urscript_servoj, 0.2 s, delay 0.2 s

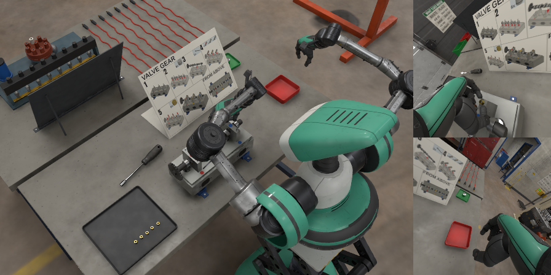R joints 125 87 -91 114 -103 85 -140, 471 -400 251, -1 0 -100, 97 -26 -1, 22, tips 15 21 124, 16 72 125, 6 44 74, -10 40 66, -21 39 60. L joints 122 8 -106 91 85 -101 128, 497 -5 155, 0 1 -100, -63 -77 0, 9, tips 17 -30 106, 18 -64 108, 7 -44 67, -10 -41 59, -22 -41 54. Torso joints 229. Base. Camera -257 697 1404, 47 -38 -80, -65 -76 -2
servoj([2.1784, 1.5145, -1.5906, 1.9872, -1.7892, 1.4847, -2.4370]) # right
rq_move(196) # right
set_thumb([0.015, 0.021, 0.124]) # right
set_index([0.016, 0.072, 0.125]) # right
set_middle([0.006, 0.044, 0.074]) # right
set_ring([-0.010, 0.040, 0.066]) # right
set_little([-0.021, 0.039, 0.060]) # right
servoj([2.1324, 0.1339, -1.8569, 1.5887, 1.4862, -1.7687, 2.2381]) # left
rq_move(232) # left
set_thumb([0.017, -0.030, 0.106]) # left
set_index([0.018, -0.064, 0.108]) # left
set_middle([0.007, -0.044, 0.067]) # left
set_ring([-0.010, -0.041, 0.059]) # left
set_little([-0.022, -0.041, 0.054]) # left
set_torso([0.229])
set_base([0.000, 0.000, 0.0000])

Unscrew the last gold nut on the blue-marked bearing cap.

servoj([2.1856, 1.5121, -1.5835, 1.9849, -1.7853, 1.4939, -2.4390]) # right
set_index([0.016, 0.073, 0.125]) # right
servoj([2.1630, 0.4511, -1.8492, 1.9098, 1.2745, -1.2858, 1.5046]) # left
rq_move(235) # left
set_thumb([0.018, -0.031, 0.106]) # left
set_index([0.018, -0.063, 0.108]) # left
set_middle([0.007, -0.044, 0.074]) # left
set_ring([-0.010, -0.041, 0.065]) # left
set_little([-0.022, -0.040, 0.058]) # left
set_torso([0.226])
set_base([0.000, 0.000, 0.0002])
